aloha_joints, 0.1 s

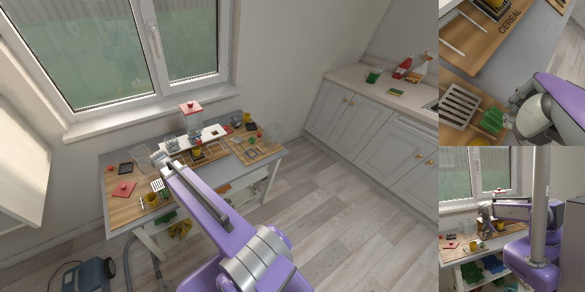R joints -6 82 36 -7 -83 108, 576 51 86, 10 49 -87, -16 -85 -50, 5, tips 16 38 120, 23 58 122, 6 58 121, -9 31 78, -18 32 70. Torso joints 692. Base. Camera 23 125 874, 58 -41 -71, -58 -82 0
[-0.098, 1.423, 0.036, -0.123, -1.450, 1.877, 0.05, 0.016, 0.038, 0.120, 0.023, 0.058, 0.122, 0.006, 0.058, 0.121, -0.009, 0.031, 0.078, -0.018, 0.032, 0.070, 0.692, 0.000, 0.000, 0.000]

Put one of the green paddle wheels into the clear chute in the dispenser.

[-0.106, 1.411, 0.040, -0.122, -1.448, 1.894, 0.14, 0.015, 0.034, 0.122, 0.024, 0.061, 0.123, 0.006, 0.061, 0.123, -0.008, 0.032, 0.078, -0.018, 0.033, 0.071, 0.692, 0.000, 0.000, 0.000]
